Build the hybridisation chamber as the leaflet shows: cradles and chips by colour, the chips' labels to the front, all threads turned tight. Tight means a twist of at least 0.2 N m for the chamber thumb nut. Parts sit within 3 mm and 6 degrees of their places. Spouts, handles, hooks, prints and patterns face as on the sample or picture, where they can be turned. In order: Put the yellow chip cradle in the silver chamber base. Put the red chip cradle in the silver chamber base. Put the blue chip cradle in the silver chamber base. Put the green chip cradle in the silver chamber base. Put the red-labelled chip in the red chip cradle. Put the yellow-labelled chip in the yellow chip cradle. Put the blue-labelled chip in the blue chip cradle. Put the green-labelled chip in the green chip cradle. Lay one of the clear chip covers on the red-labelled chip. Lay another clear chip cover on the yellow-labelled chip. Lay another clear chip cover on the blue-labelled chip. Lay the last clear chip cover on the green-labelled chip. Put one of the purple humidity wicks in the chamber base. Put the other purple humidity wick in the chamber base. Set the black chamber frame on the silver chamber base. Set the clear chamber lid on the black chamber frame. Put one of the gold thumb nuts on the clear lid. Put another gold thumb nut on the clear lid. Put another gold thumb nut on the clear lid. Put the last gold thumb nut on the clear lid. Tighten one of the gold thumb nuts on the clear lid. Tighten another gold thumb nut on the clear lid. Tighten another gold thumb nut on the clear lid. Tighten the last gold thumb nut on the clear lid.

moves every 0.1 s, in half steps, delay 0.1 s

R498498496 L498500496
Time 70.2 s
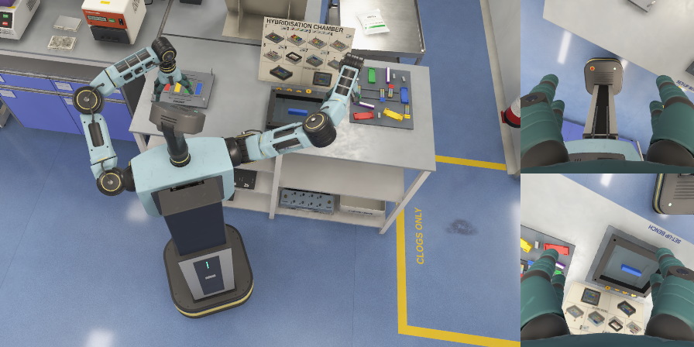C561 R588840522500600500404500471112t519434631i519566631m481566631r481434631e554790453 L422829522500600500596500529112t519566631i519434631m481434631r481566631e363787475

R498504496 L498504496
R498518496e500520503 L498518496e502520501
R498536499e500538503 L500536497e503538502
R498550499e500552503 L498552499e502550501
R498552499e500554503 L498554499e502552501
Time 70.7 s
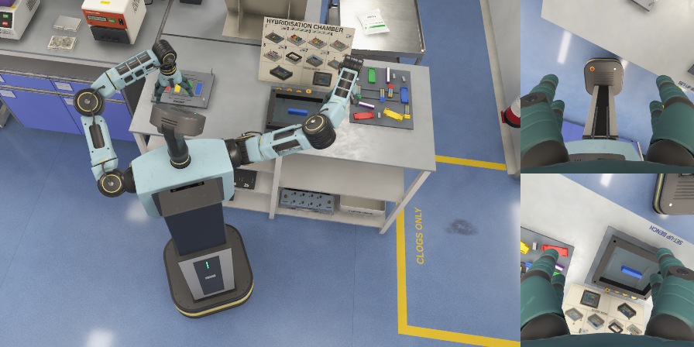C561 R588844521500600500404500471112t519434631i519566631m481566631r481434631e554793453 L422833522500600500596500529112t519566631i519434631m481434631r481566631e363789475

R500544497e500552503 L498546496e503550500
R498528496e500536503 L498528496e504534501
hold
hold
hold
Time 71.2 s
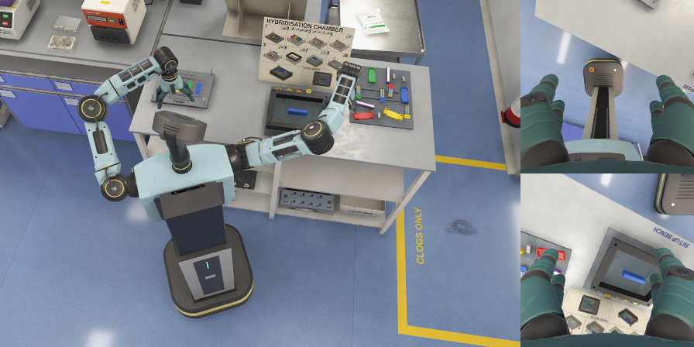C561 R588852522500600500404500471112t519434631i519566631m481566631r481434631e554801453 L422840522500600500596500529112t519566631i519434631m481434631r481566631e363798475

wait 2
R497504500500498500500
R494522505499492504500e513524510
R487548518497482508500e527554521
R471576538496468512500e538584536
R450594565495454514500e538606556
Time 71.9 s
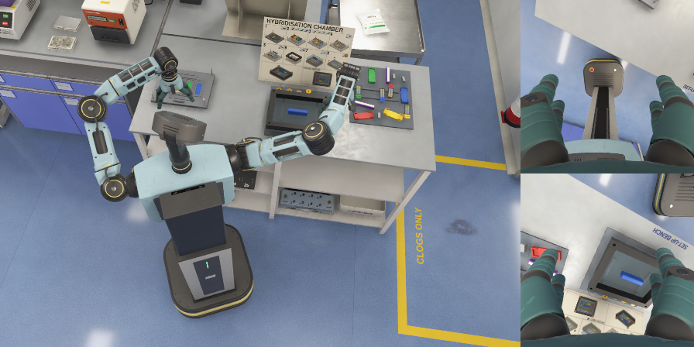C561 R587855523498600499406497467112t519434631i519566631m481566631r481434631e556805454 L422840522500600500596500529112t519566631i519434631m481434631r481566631e363798475

R424594593497442510500e529616580
R399576617501434506500e514616604
R378546631504432501500e494604616
R370514632509434494500
R376488620510442490500
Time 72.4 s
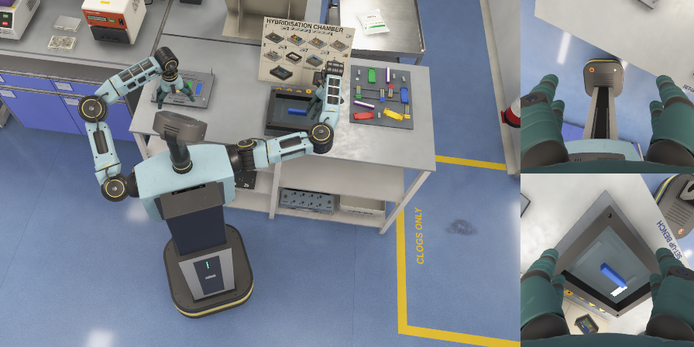C561 R571873543492600494428490432112t519434631i519566631m481566631r481434631e561828471 L423840522500600500596500529112t519566631i519434631m481434631r481566631e363798475

R399474594511454488500e464534591 Le503502502
R428474561510470490500
R463482529
R484490508504494498500
R496496499
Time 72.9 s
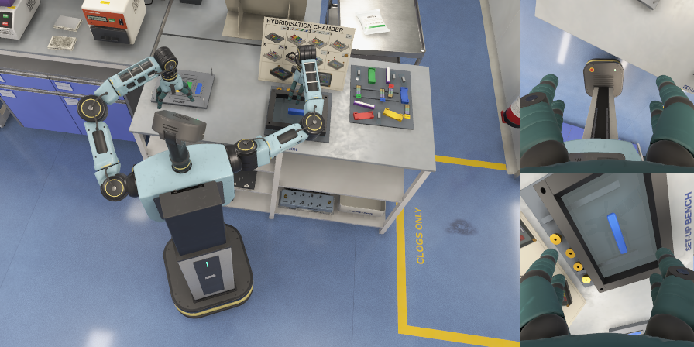C561 R552870562500600499452499412112t519434631i519566631m481566631r481434631e555836488 L422840522500600500596500529112t519566631i519434631m481434631r481566631e363798475

hold
hold
hold
hold
R499498494
R498496493
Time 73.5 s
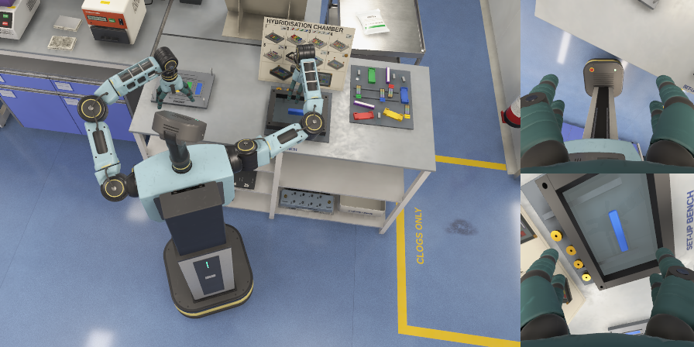C561 R551870562500600500453500412112t519434631i519566631m481566631r481434631e554836488 L422840522500600500596500529112t519566631i519434631m481434631r481566631e363798475

hold
hold
hold
L486504492t500495500i500505500m500505500r500495500
L469510484t500488500i500512500m500512500r500488500
L443518472t500488500i500512500m500512500r500488500
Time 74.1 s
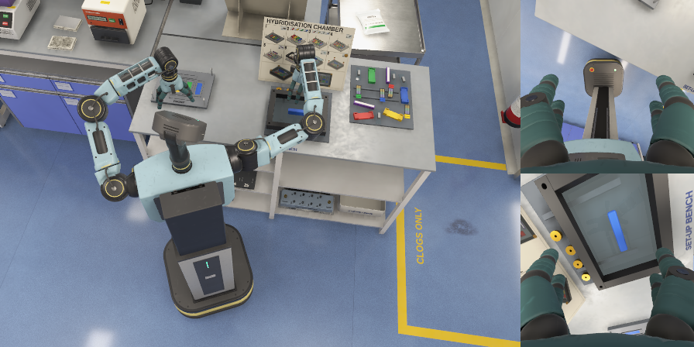C561 R551869562500600500453500412112t519434631i519566631m481566631r481434631e555836488 L422841522500600500596500529112t519565631i519435631m481435631r481565631e362798475

R498498496 L420524459t500489500i500511500m500511500r500489500
L402530448t500489500i500511500m500511500r500489500
L391534442t500489500i500511500m500511500r500489500e400518444
L385538440t500489500i500511500m500511500r500489500e400524434
L383538439t500489500i500511500m500511500r500489500e403530426
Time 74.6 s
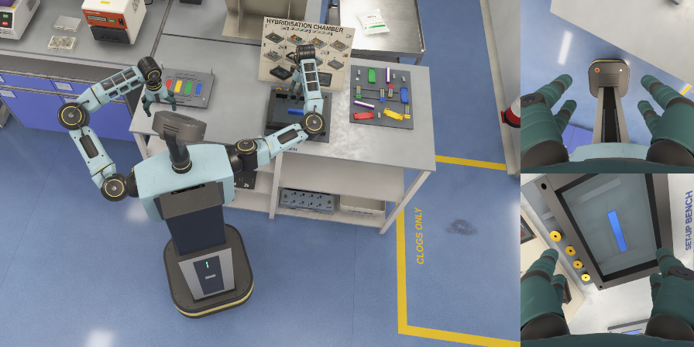C561 R551869562500600500453500412112t519434631i519566631m481566631r481434631e555836488 L406846514500600501596500529077t519546631i519452631m481452631r481548631e345801467

L383538439t500489500i500511500m500511500r500489500e409538421
L382538438t500488500i500511500m500511500r500489500e416544416
L382538438t500495500i500511500m500511500r500488500e422548408
L382538438t500495500i500505500m500505500r500495500e431552402
L382540438i500505500m500505500r500495500e440556397
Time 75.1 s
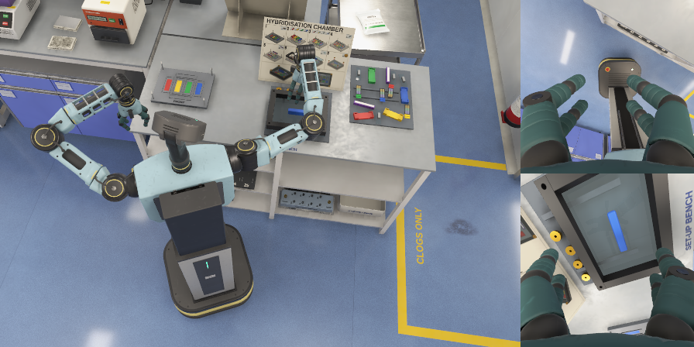C561 R551869562500600500453500412112t519434631i519566631m481566631r481434631e555836488 L381854502500600501596499529046t519530631i519468632m481468632r481532632e325809449

L382540438t500492498i500510498m500510498r500491498
L383538439t500498499i500502499m500502499r500498499
L383538439i500501500m500501500
L382538438
L383538439
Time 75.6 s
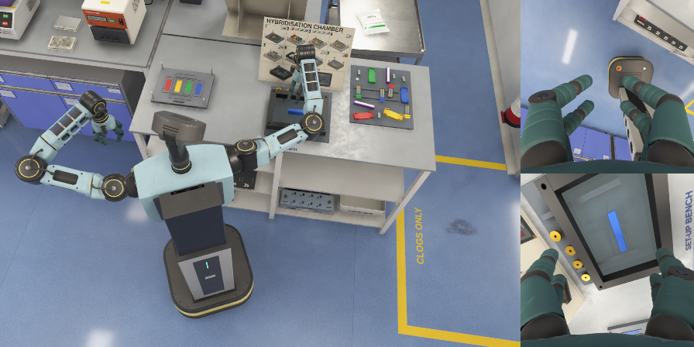C561 R551869562500600500453500412112t519434631i519566631m481566631r481434631e555836488 L356862489501600501596499529035t519526630i519474631m481474631r481526631e314822426

L391536442t500501501
L402534448
L421526458
L443518469
L468510483
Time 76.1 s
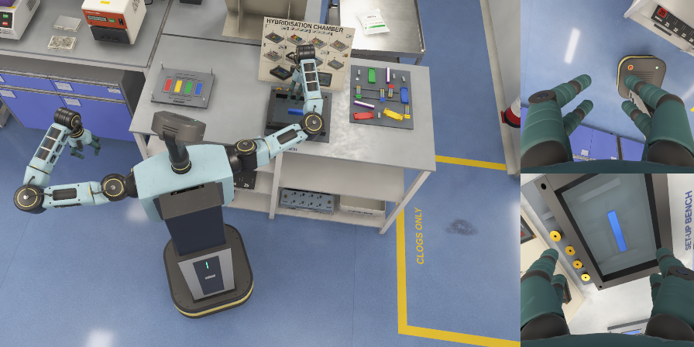C561 R551869562500600500453500412112t519434631i519566631m481566631r481434631e555836488 L334870478501600500596499529038t519527631i519473631m481473631r481527631e314834406

L484504491
hold
hold
hold
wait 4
B500497500
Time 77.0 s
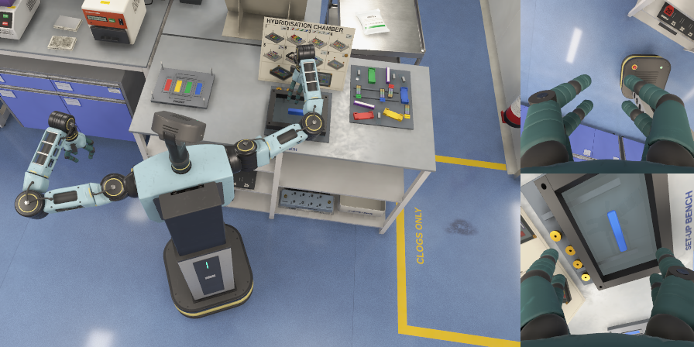C561 R551869562500600500453500412112t519434631i519566631m481566631r481434631e555836488 L330871476500600500596500529038t519527631i519473631m481473631r481527631e315836403

B500490500
L502498497 B500479500
B500468500
B499459500
L507496500 B499451500
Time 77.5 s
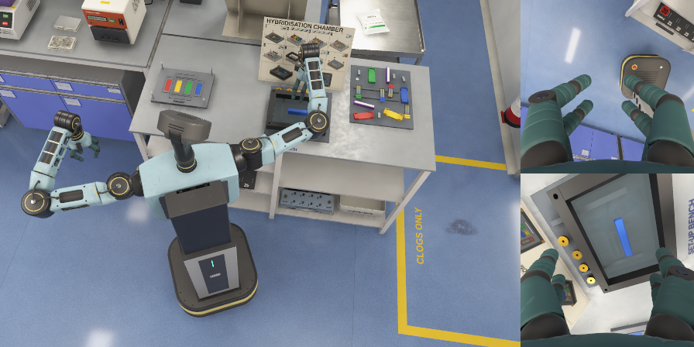C561 R558869564501600500453500412112t519434631i519566631m481566631r481434631e563836491 L337871478500600500596500529038t519527631i519473631m481473631r481527631e323836406

B499445500
B499442500
B499441500
B500441500
B500443500
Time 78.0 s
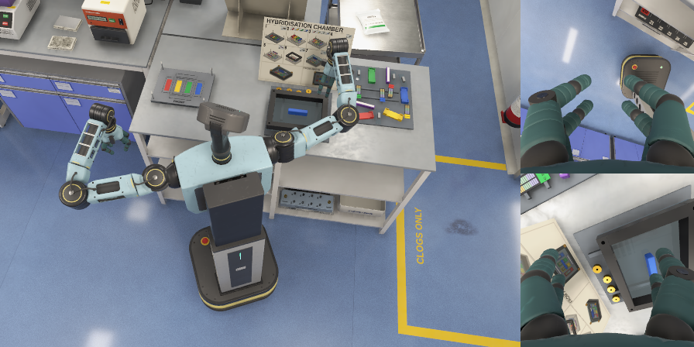C561 R588869572500600500453500412112t519434631i519566631m481566631r481434631e592836499 L367871486500600500596500529038t519527631i519473631m481473631r481527631e352836414

B499447500
B499454500
B500462500
B500472500
B500483500
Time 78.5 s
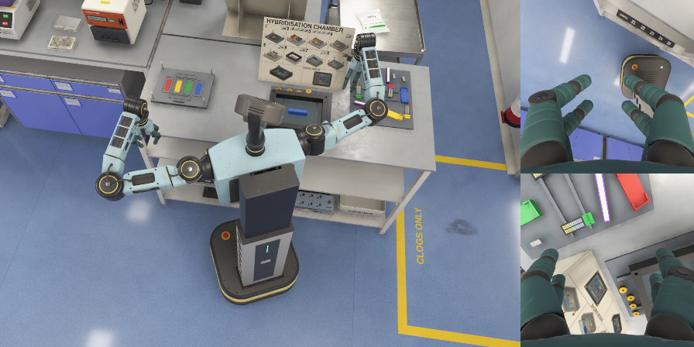C561 R615870580500600500453500412112t519434631i519566631m481566631r481434631e618836506 L394871494499600500596501529038t519527631i519473631m481473631r481527631e378836421

B500493500
hold
hold
hold
hold
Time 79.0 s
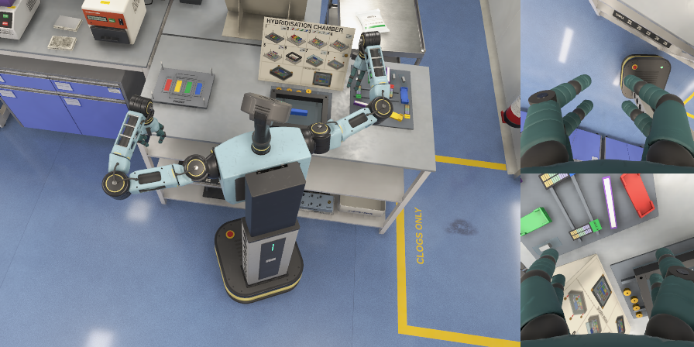C561 R618869581500600500453500412112t519434631i519566631m481566631r481434631e622836508 L397871495500600500596500529038t519527631i519473631m481473631r481527631e383836423

R506502495t500506500i500494500m500494500r500506500
R511502488t500512500i500488500m500488500r500512500
R522504481t500512500
R533508477t500511500i500489500m500489500r500511500
R545514474t500511500i500489500m500489500r500511500
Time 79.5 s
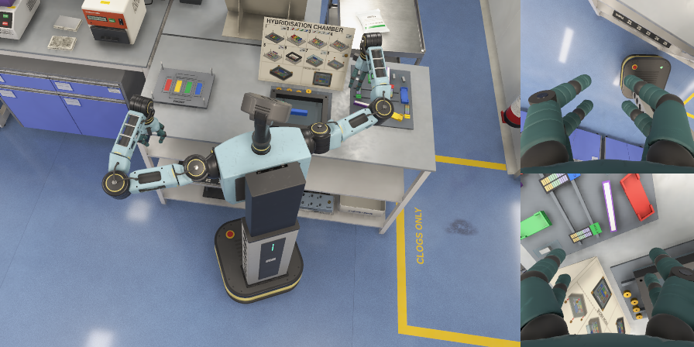C561 R621870580500600500453500412093t519446631i519555631m481555631r481445631e624835505 L398871495500600500596500529038t519527631i519473631m481473631r481527631e383836423

R557518471t500511500i500489500m500489500r500511500
R567522465t500511500i500489500m500489500r500511500
R572524462t500511500i500489500m500490500r500511500
R575524461t500511500i500489500m500489500r500511500
R575524461t500512500i500489500m500489500r500511500
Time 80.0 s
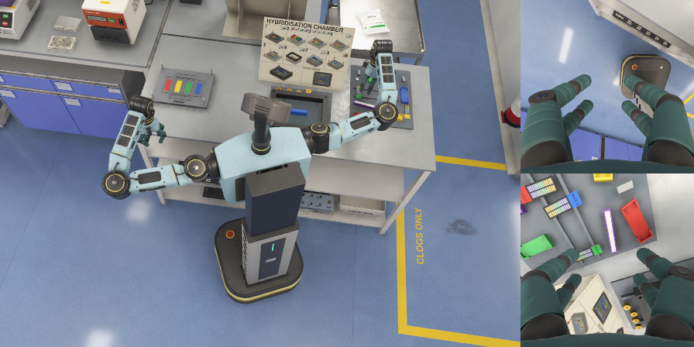C561 R632874574500600500453500412064t519461631i519541632m481542632r481459632e626834499 L398871495500600500596500529038t519527631i519473631m481473631r481527631e383836423

R575524461t500512500i500489500m500489500r500511500
R575526461t500506499i500488499m500488499r500512499
R575524461t500506499i500494499m500494499r500506499
R575526461t500503500i500494500m500494500r500506500
R572528462t500504499i500495499m500495499r500505499
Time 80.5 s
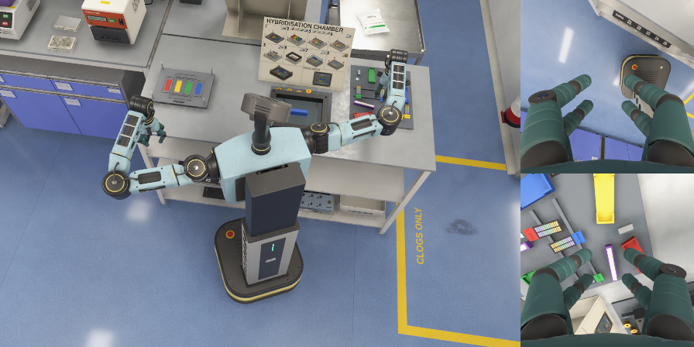C561 R649880566500600500453500412035t519475631i519526631m481526631r481474631e628831493 L398871495500600500596500529038t519527631i519473631m481473631r481527631e383836423

R571532463t500511497i500482495m500482495r500518495
R563538467t500504499i500494498m500494498r500506498
R555542471t500497501i500502501m500502501r500498501
R539544479t500494502
R524542485
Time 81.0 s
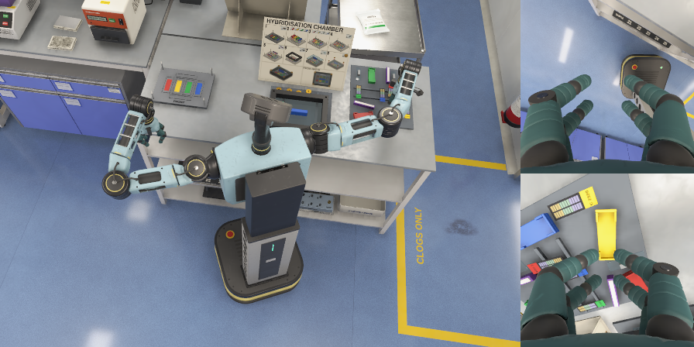C561 R663888559499600500453500412019t519482630i519517629m481517629r481483629e629831491 L398871495500600500596500529038t519527631i519473631m481473631r481527631e383836423

R509534492
R504524495
R500514497
hold
hold
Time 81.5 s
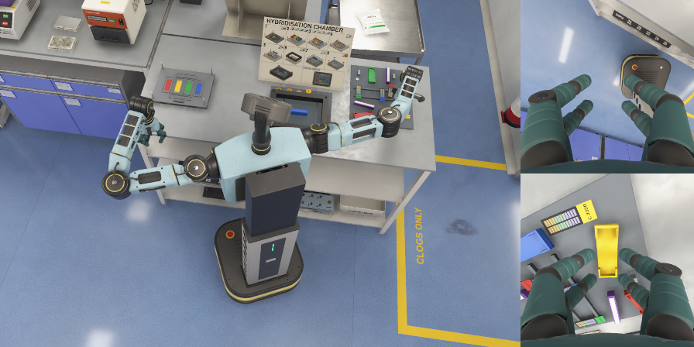C561 R666895558500600500453500412028t519478631i519522631m481522631r481478631e628832492 L398871495500600500596500529038t519527631i519473631m481473631r481527631e383836423

hold
hold
R500508497500498500500
R500518497
R500530497500498500500
R498536499500498500500
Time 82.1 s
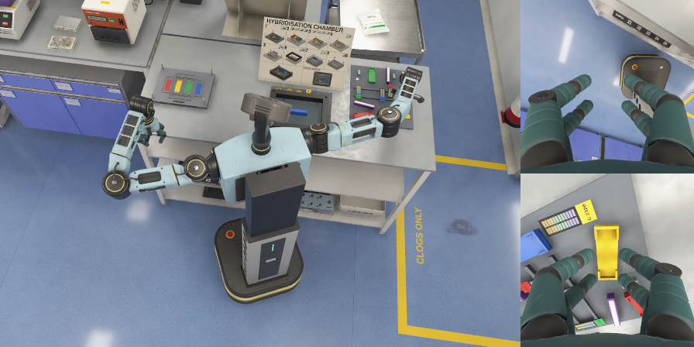C561 R666897558500600500453500412028t519478631i519522631m481522631r481478631e628832492 L398871495500600500596500529038t519527631i519473631m481473631r481527631e383836423

R497536498
R498530496
hold
R500506497
hold
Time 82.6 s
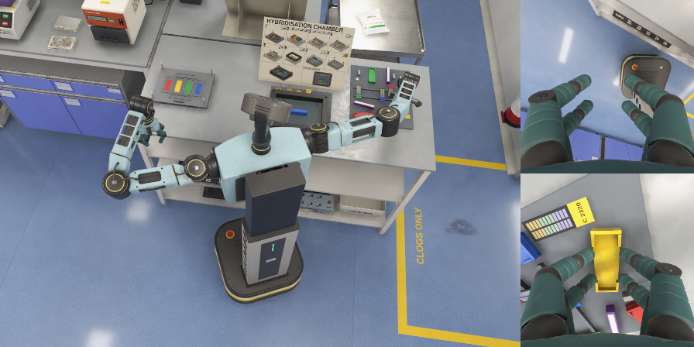C561 R666904558500600500454499411028t519478631i519522631m481522631r481478631e628833493 L398871495500600500596500529038t519527631i519473631m481473631r481527631e383836423

Rt500505500i500495500m500495500r500505500
hold
Rt500505500i500495500m500495500r500505500
Rt500505500i500495500m500495500r500505500
Rt500505500i500495500m500495500r500505500
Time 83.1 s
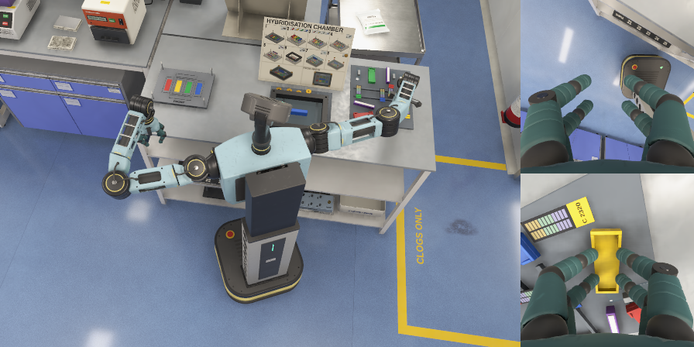C561 R666904558500600500454500411019t519482631i519518631m481518631r481482631e628833493 L398871495500600500596500529038t519527631i519473631m481473631r481527631e383836423

Rt500505500i500495500m500495500r500505500
Rt500502499i500497499m500497499r500503499
Rt500505498i500492497m500492497r500507497
Rt500506497i500491496m500491496r500509496
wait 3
R500490497
R500478497
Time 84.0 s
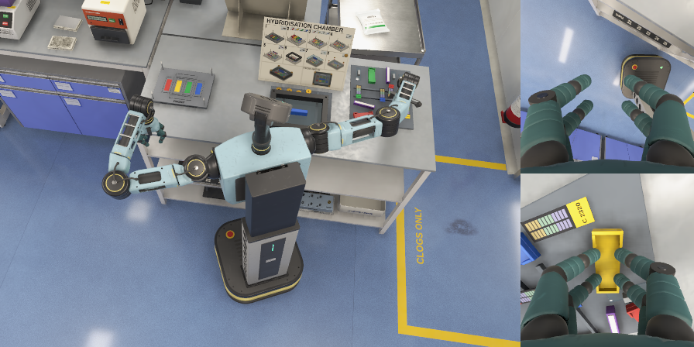C561 R666904558500600500454500411016t519485631i519516631m481516631r481485631e628833493 L398871495500600500596500529038t519527631i519473631m481473631r481527631e383836423

R500458497
R497438498
R486416499
R469402501e504490478
R434416508
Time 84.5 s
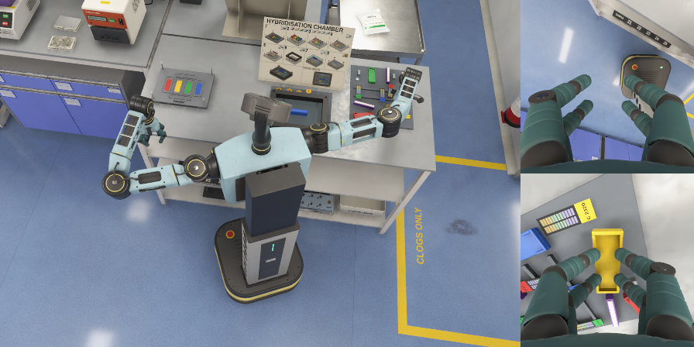C561 R665895558500600500454500411016t519485631i519516631m481516631r481485631e629831491 L398871495500600500596500529038t519527631i519473631m481473631r481527631e383836423

R402438511
R376464514
R366480514
R362488516
R362492516
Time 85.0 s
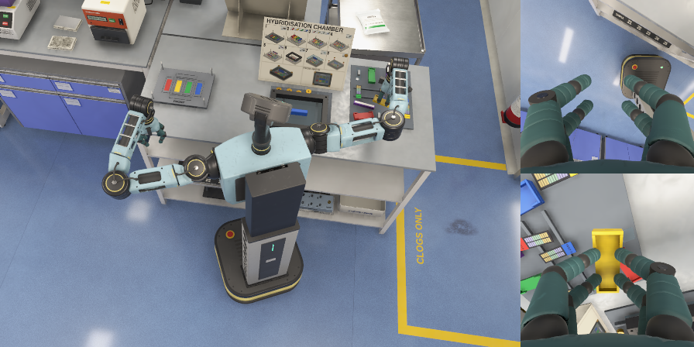C561 R646882560501600500454500411016t519485631i519516631m481516631r481485631e629829486 L398871495500600500596500529038t519527631i519473631m481473631r481527631e383836423

R369494514
R383500512
R411508508
R441516505
R469514501
